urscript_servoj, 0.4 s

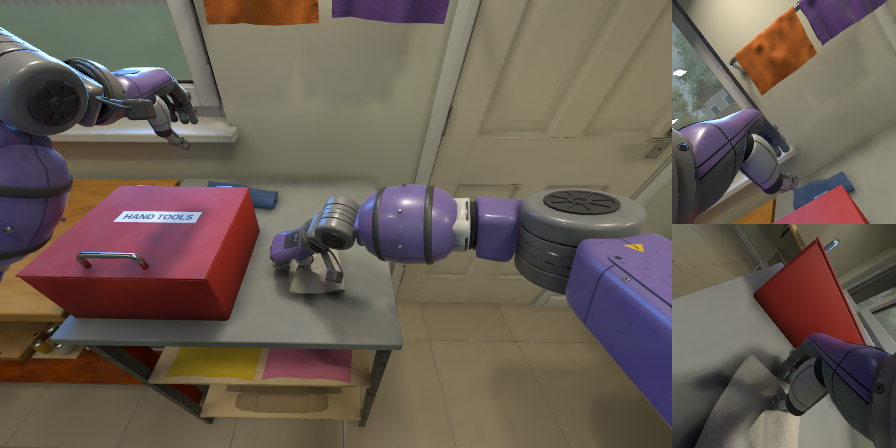R joints 101 17 -101 85 -114 34 166, 540 95 874, 36 -3 -93, 8 100 0, 25, tips 15 27 124, 21 67 125, 4 67 125, -13 68 122. L joints 72 45 -17 118 33 -82 31, 589 255 1174, 50 0 -86, -86 1 -50, 35, tips 15 -22 125, 21 -71 126, 4 -72 125, -13 -72 122. Torso joints 451. Base. Head 0 42. Camera 162 0 1343, 74 0 -67, 0 -100 0
servoj([1.7670, 0.2929, -1.7642, 1.4792, -1.9869, 0.5924, 2.8930]) # right
rq_move(188) # right
set_thumb([0.015, 0.027, 0.124]) # right
set_index([0.021, 0.067, 0.125]) # right
set_middle([0.004, 0.067, 0.125]) # right
set_ring([-0.013, 0.068, 0.122]) # right
servoj([1.2533, 0.7795, -0.3019, 2.0617, 0.5792, -1.4330, 0.5459]) # left
rq_move(163) # left
set_thumb([0.015, -0.022, 0.125]) # left
set_index([0.021, -0.071, 0.126]) # left
set_middle([0.004, -0.072, 0.125]) # left
set_ring([-0.013, -0.072, 0.122]) # left
set_torso([0.451])
set_base([0.000, 0.000, 0.0000])
set_head([0.0008, 0.7327])

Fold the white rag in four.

servoj([1.7087, 0.3054, -1.6974, 1.4061, -1.9210, 0.5435, 2.7476]) # right
rq_move(187) # right
set_index([0.021, 0.066, 0.125]) # right
servoj([1.2475, 0.7801, -0.3022, 2.0611, 0.5776, -1.4294, 0.5461]) # left
set_thumb([0.015, -0.022, 0.124]) # left
set_index([0.021, -0.072, 0.126]) # left
set_middle([0.004, -0.072, 0.126]) # left
set_torso([0.452])
